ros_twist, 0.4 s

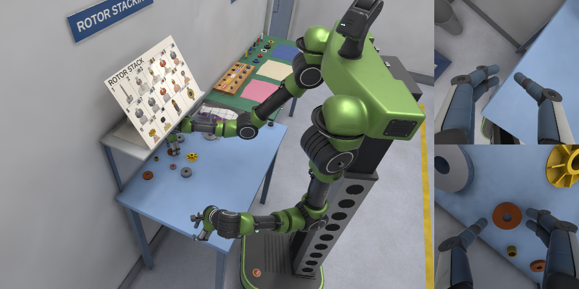R 685 -251 23, 1 4 -100, -64 77 2, 65, tips 0 -42 146, 12 40 147, -12 41 147. L 464 262 107, 47 0 -88, 23 -97 12, 24, tips 0 21 146, 12 -20 147, -12 -20 146. Base. Camera 351 830 1153, 6 -71 -70, -99 -10 2

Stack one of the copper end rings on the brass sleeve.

right_twist: {linear: {x: 0.000, y: 0.000, z: -0.008}, angular: {x: 0.00, y: 0.00, z: 0.00}}
right_gripper: {position: 0.066}
right_thumb: {thumb_x: 0.000, thumb_y: 0.000, thumb_z: 0.000}
right_index: {index_x: 0.000, index_y: 0.000, index_z: 0.000}
right_middle: {middle_x: 0.000, middle_y: 0.000, middle_z: 0.000}
left_twist: {linear: {x: 0.000, y: 0.000, z: 0.000}, angular: {x: 0.00, y: 0.00, z: 0.00}}
left_gripper: {position: 0.024}
left_thumb: {thumb_x: 0.000, thumb_y: 0.000, thumb_z: 0.000}
left_index: {index_x: 0.000, index_y: 0.000, index_z: 0.000}
left_middle: {middle_x: 0.000, middle_y: 0.000, middle_z: 0.000}
cmd_vel: {linear: {x: 0.000, y: 0.000}, angular: {z: 0.000}}
